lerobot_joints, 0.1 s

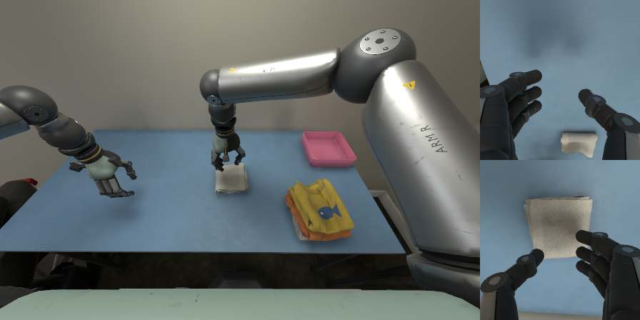R joints 111 -1 -113 82 -72 24 75, 532 47 129, 0 -3 -100, -13 99 -3, 41, tips 0 -30 145, 23 29 147, 0 29 146, -23 29 147. L joints 128 74 -128 115 -80 14 -51, 436 395 124, 1 -14 -99, 100 0 1, 48, tips 0 34 145, 23 -32 147, 0 -32 147, -23 -32 147. Torso joints 658. Base. Head 0 49. Camera 132 5 602, 66 0 -75, 0 -100 0
{"right_j1.pos": 111.4, "right_j2.pos": -1.4, "right_j3.pos": -112.6, "right_j4.pos": 81.6, "right_j5.pos": -71.5, "right_j6.pos": 24.1, "right_j7.pos": 74.8, "right_grip.pos": 33, "right_thumb_x.pos": 0.0, "right_thumb_y.pos": -30.4, "right_thumb_z.pos": 145.0, "right_index_x.pos": 23.0, "right_index_y.pos": 28.7, "right_index_z.pos": 146.7, "right_middle_x.pos": 0.0, "right_middle_y.pos": 28.7, "right_middle_z.pos": 146.5, "right_ring_x.pos": -23.0, "right_ring_y.pos": 28.7, "right_ring_z.pos": 147.0, "left_j1.pos": 128.3, "left_j2.pos": 73.9, "left_j3.pos": -127.9, "left_j4.pos": 114.6, "left_j5.pos": -79.8, "left_j6.pos": 14.5, "left_j7.pos": -51.2, "left_grip.pos": 38, "left_thumb_x.pos": 0.0, "left_thumb_y.pos": 33.9, "left_thumb_z.pos": 145.2, "left_index_x.pos": 23.0, "left_index_y.pos": -31.6, "left_index_z.pos": 146.8, "left_middle_x.pos": 0.0, "left_middle_y.pos": -31.9, "left_middle_z.pos": 146.9, "left_ring_x.pos": -23.0, "left_ring_y.pos": -31.8, "left_ring_z.pos": 146.7, "t1.pos": 657.9, "forward.pos": 0.0, "left.pos": 0.0, "turn_left.pos": 0.0, "pan.pos": 0.1, "tilt.pos": 48.7}

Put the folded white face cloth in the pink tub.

{"right_j1.pos": 111.5, "right_j2.pos": -0.8, "right_j3.pos": -112.5, "right_j4.pos": 82.2, "right_j5.pos": -71.5, "right_j6.pos": 23.9, "right_j7.pos": 74.8, "right_grip.pos": 33, "right_thumb_x.pos": 0.0, "right_thumb_y.pos": -30.3, "right_thumb_z.pos": 145.0, "right_index_x.pos": 23.0, "right_index_y.pos": 28.2, "right_index_z.pos": 146.6, "right_middle_x.pos": 0.0, "right_middle_y.pos": 28.2, "right_middle_z.pos": 146.4, "right_ring_x.pos": -23.0, "right_ring_y.pos": 28.9, "right_ring_z.pos": 147.0, "left_j1.pos": 128.4, "left_j2.pos": 73.7, "left_j3.pos": -127.7, "left_j4.pos": 115.1, "left_j5.pos": -79.8, "left_j6.pos": 14.5, "left_j7.pos": -50.6, "left_grip.pos": 38, "left_thumb_x.pos": 0.0, "left_thumb_y.pos": 33.5, "left_thumb_z.pos": 145.2, "left_index_x.pos": 23.0, "left_index_y.pos": -31.7, "left_index_z.pos": 146.7, "left_middle_x.pos": 0.0, "left_middle_y.pos": -31.8, "left_middle_z.pos": 146.9, "left_ring_x.pos": -23.0, "left_ring_y.pos": -31.9, "left_ring_z.pos": 146.7, "t1.pos": 657.9, "forward.pos": 0.2, "left.pos": 42.5, "turn_left.pos": -0.2, "pan.pos": 0.3, "tilt.pos": 48.7}
